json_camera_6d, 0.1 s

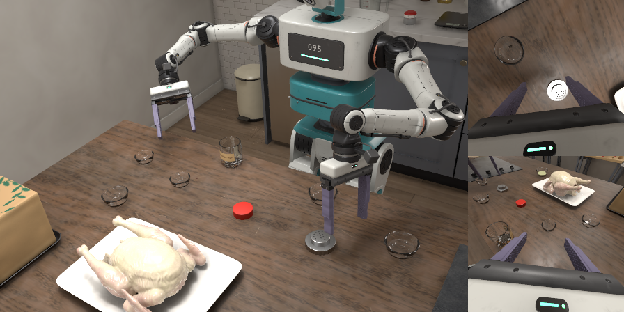R -185 -79 1572, 18 92 -35, -98 20 3, 100. L 274 158 1188, 7 93 35, -82 25 -51, 104. Base. Camera 892, -10 -83 -55
{"right": {"position": [-0.185, -0.079, 1.572], "rotation": [-0.098, -0.338, -0.936, -0.979, 0.203, 0.030], "gripper": 0.100}, "left": {"position": [0.274, 0.158, 1.188], "rotation": [0.561, 0.253, -0.788, -0.825, 0.252, -0.506], "gripper": 0.104}, "base": [0.000, 0.000, 0.000]}

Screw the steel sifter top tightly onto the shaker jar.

{"right": {"position": [-0.140, -0.068, 1.579], "rotation": [0.046, -0.438, -0.898, -0.916, 0.339, -0.213], "gripper": 0.100}, "left": {"position": [0.237, 0.158, 1.196], "rotation": [0.807, 0.215, -0.549, -0.584, 0.427, -0.691], "gripper": 0.104}, "base": [0.000, 0.000, 0.000]}
